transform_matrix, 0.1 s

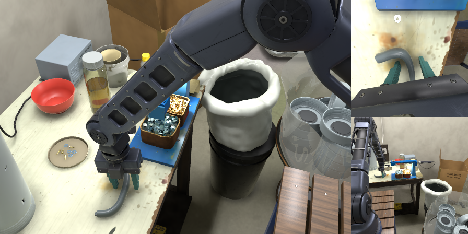R 174 675 756, -2 -11 -99, 21 -97 11, 48. Camera -316 375 1572, 67 22 -70, 32 -95 1
matrix: 0.976 0.215 -0.023 0.174 0.211 -0.971 -0.113 0.675 -0.047 0.105 -0.993 0.756; gripper: 0.048

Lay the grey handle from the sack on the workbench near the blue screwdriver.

matrix: 0.976 0.215 -0.023 0.175 0.211 -0.970 -0.118 0.676 -0.048 0.110 -0.993 0.761
